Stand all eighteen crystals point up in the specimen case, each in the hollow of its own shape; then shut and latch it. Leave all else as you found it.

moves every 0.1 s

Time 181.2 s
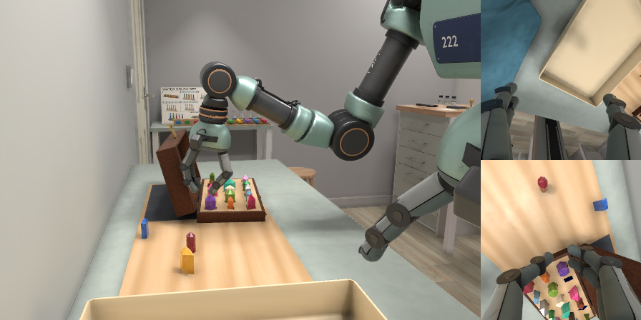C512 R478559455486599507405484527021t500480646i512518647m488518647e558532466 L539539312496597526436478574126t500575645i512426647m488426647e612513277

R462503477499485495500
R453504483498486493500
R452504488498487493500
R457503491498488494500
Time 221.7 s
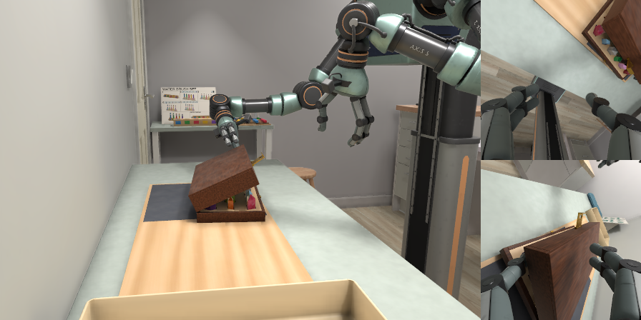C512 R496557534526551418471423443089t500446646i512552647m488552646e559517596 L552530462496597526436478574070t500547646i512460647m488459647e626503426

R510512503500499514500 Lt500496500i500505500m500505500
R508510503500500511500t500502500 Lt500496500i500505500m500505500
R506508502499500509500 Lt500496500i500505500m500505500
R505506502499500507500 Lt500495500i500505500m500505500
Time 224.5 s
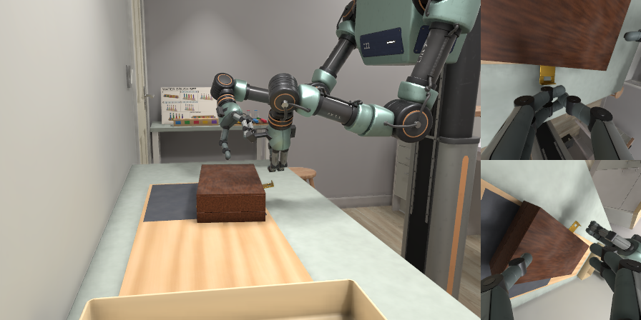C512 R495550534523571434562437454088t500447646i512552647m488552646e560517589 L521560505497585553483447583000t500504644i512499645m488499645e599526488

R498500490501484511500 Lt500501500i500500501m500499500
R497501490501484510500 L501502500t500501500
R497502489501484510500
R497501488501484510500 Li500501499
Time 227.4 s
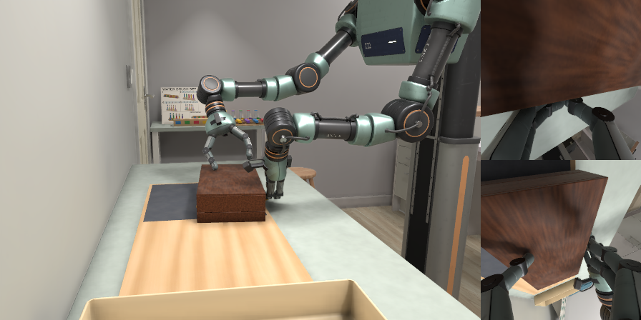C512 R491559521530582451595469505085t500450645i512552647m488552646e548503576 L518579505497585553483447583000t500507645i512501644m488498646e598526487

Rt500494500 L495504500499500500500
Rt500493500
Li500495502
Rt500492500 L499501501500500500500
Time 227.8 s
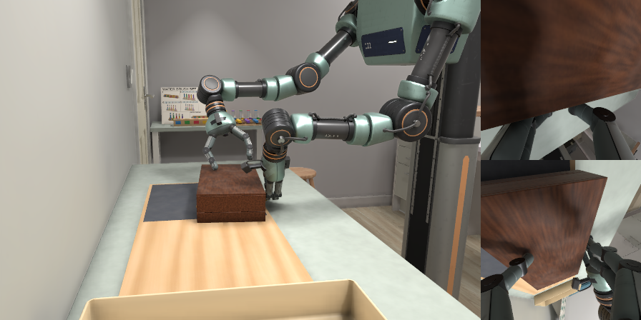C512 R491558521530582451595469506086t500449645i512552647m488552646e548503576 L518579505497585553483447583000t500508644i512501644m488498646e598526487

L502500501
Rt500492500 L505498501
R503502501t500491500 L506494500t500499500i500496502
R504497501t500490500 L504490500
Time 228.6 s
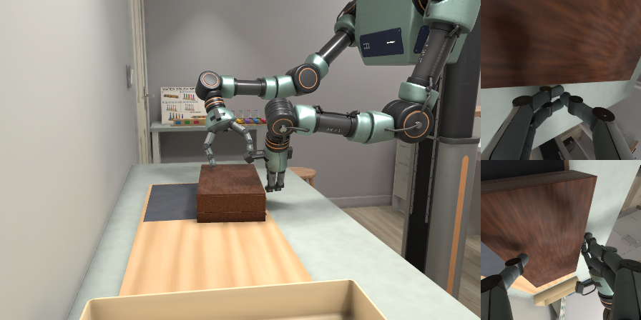C512 R491555521532582452594466505093t500442646i512552647m488552646e549503575 L519573505497585553483448583000t500507644i512496646m488498646e600527487

Rt500506500
R501499501
L500500500t500499500
hold
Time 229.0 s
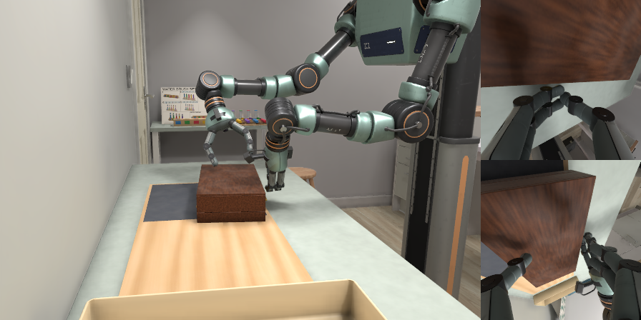C512 R492555521532581452594466505088t500446646i512552647m488552646e548503575 L519573505497585553483447583000t500507645i512497646m488498646e600527488

hold
R501499501
Li500501500
hold
Lt500498500
Li500502499
R501501500 L502501501
R501503500 L503504501t500499499m500501500
R502505500 L504508501
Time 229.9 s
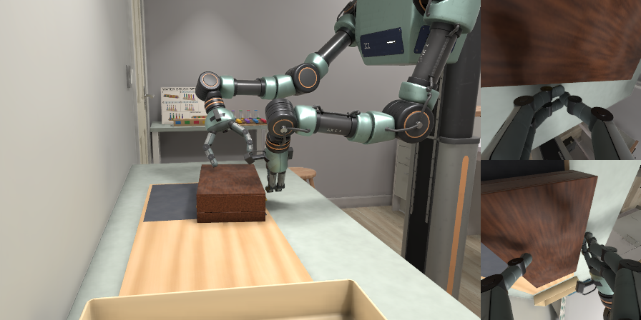C512 R491556521532581452594466505088t500447646i512552647m488552646e548503575 L520574505497585553483447583000t500506645i512497646m488497646e600527488

R502506500 L504511500
R502506500 L502511500
R501506500 L499509500
R502507500 L496506500
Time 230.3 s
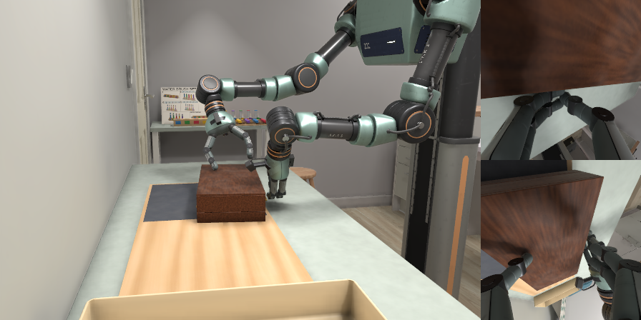C512 R491558521531582451594467505087t500448645i512552647m488552646e548503575 L520578505497585553483447583000t500507645i512498646m488498646e601527487

R503509500 L496503500
R503510500501500498500t500498500 L495502500i500501500
Rt500497500 L492502500
Rt500496500 L490502500
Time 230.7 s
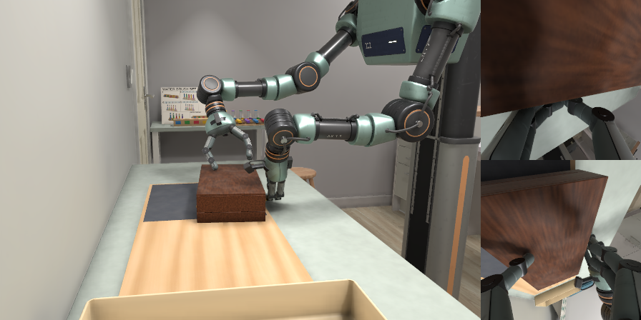C512 R491559521529582451595469505085t500450645i512552647m488552646e548502575 L519579505497585553483447583000t500507645i512498645m488498646e599526487

Rt500495501 L491501500
Rt500493501 L493500500
R505508501t500492501 Lt500498499
Rt500491500 L499499500
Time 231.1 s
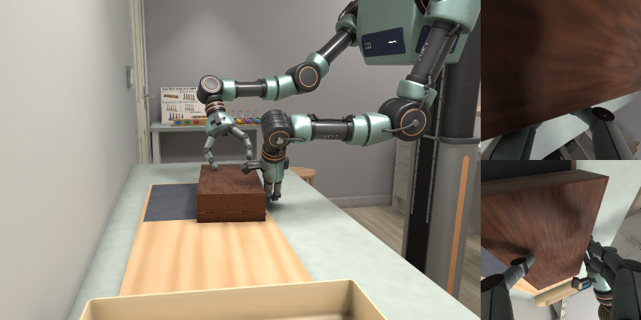C512 R491559521529582451595469505084t500451645i512552647m488552646e548502575 L517580505497585553483448583000t500507645i512498646m488498646e597526486

Rt500491500 L504497500
R504506501t500490500 L507494501
R505500501t500489500 L506491501t500498500
R505494501t500488500 L503487500
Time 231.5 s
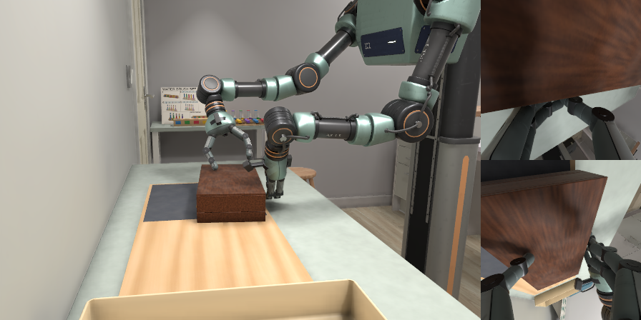C512 R491558521530582451595468505086t500449646i512552647m488552646e548503575 L519578505497585553483448583000t500507645i512498646m488498646e599526487

R503490501 L502484500
R502489500t500496499 L501486501
R502492500t500504500 L502492501t500498499
Rt500507500
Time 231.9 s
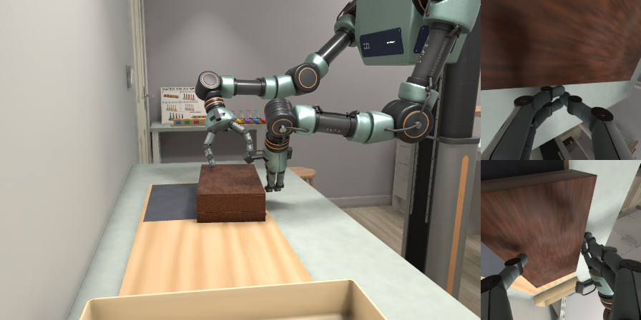C512 R491555521532582452594466505094t500441645i512552647m488552646e548503575 L519573505497585553483448583000t500507645i512498646m488498646e600527488

hold
hold
Lt500498499
hold
R501496501 L502496501t500503501i500495501m500495501
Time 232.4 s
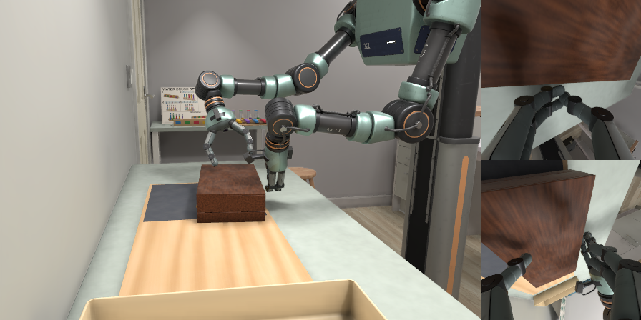C512 R492555521532582452594466505089t500446645i512552647m488552646e548503575 L519573505497585553483447583000t500506645i512498646m488498646e600527487

R501491501 L505491500t500519503i500483502m500484502
R501483500 L512484498500499501500t500532502i500464501m500464501
R502474500 L520479494499499503500t500527500i500469500m500469500
R502470500 L531478488499498506500t500521498i500476499m500477499
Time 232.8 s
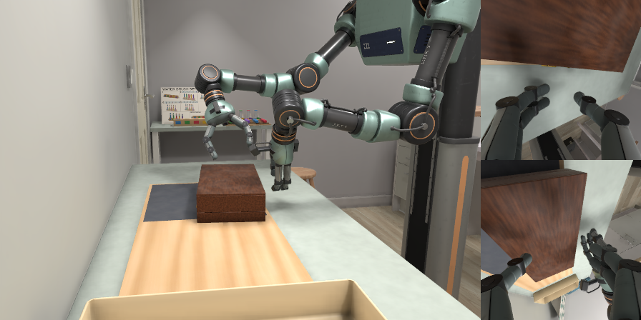C512 R491550521532582452594466505089t500446645i512552647m488552646e549503574 L522568504495585552483448583037t500529648i512475648m488475648e605528487

R502469500 L540477483499497509500i500488498m500487498
R501473500 L542478482499497510500i500493499m500493499
R501482500 L538480484499498509500
R501491501 L528485488499499506500
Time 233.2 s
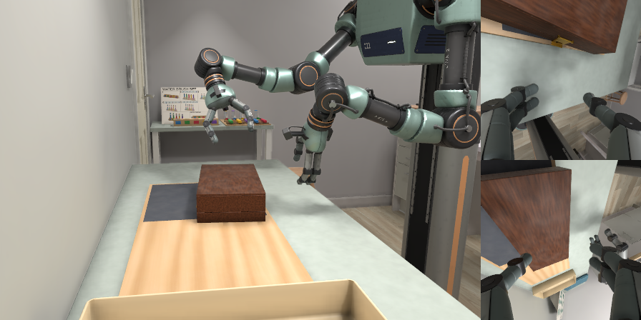C512 R492538521532582452594466505089t500446645i512552647m488552646e548502573 L539558496481585550487447584069t500544646i512457647m488458647e627529478

L518490493499499504500
L509495497
hold
hold
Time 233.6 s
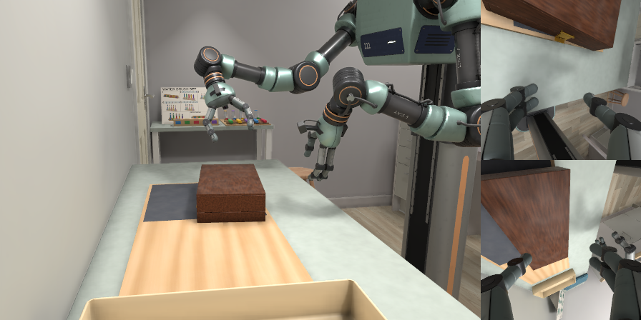C512 R492538521532582452594466505089t500446645i512552647m488552646e548501573 L544555494478584549488448584069t500544646i512457647m488457647e634528472

hold
hold
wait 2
L500499502
hold
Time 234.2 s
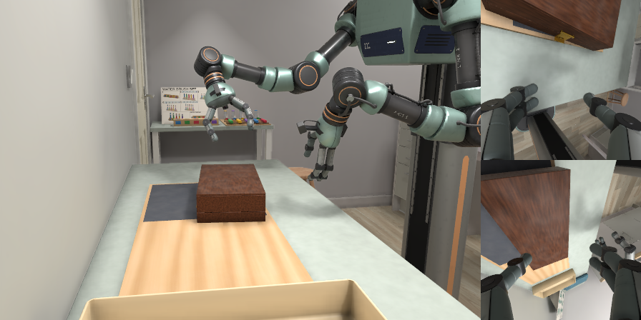C512 R492538521532582452594466505089t500446645i512552647m488552646e548502573 L544556494478584549488448584069t500544646i512457647m488457647e633528473

L501499501
hold
hold
hold
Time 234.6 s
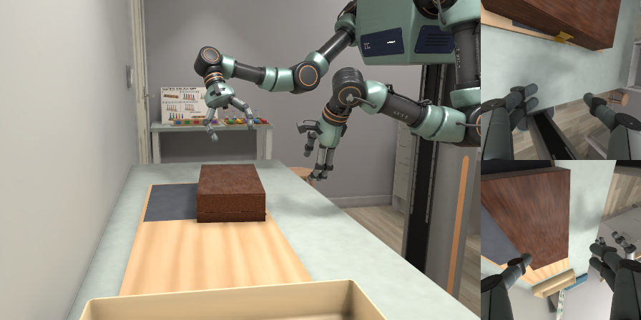C512 R492538521532582452594466505089t500446645i512552647m488552646e548502573 L544555495478584549488448584069t500544646i512457647m488457647e633528473

hold
hold
hold
hold
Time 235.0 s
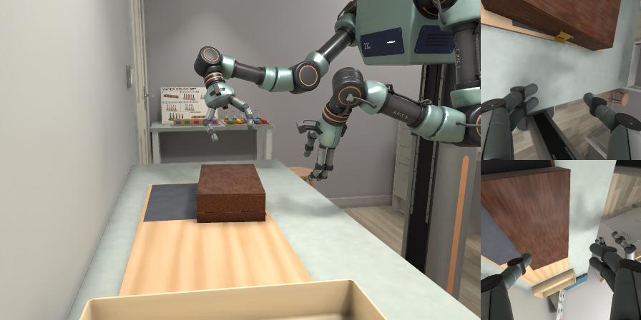C512 R492538521532582452594466505089t500446645i512552647m488552646e548502573 L544555495478584549488448584069t500544646i512457647m488457647e633528473

hold
hold
hold
hold
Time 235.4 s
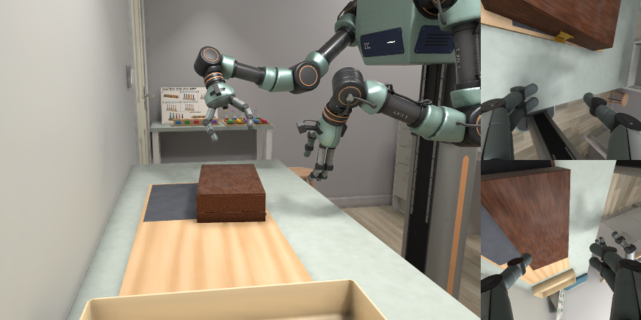C512 R492538521532582452594466505089t500446645i512552647m488552646e548502573 L544555495478584549488448584069t500544646i512457647m488457647e633528473

done
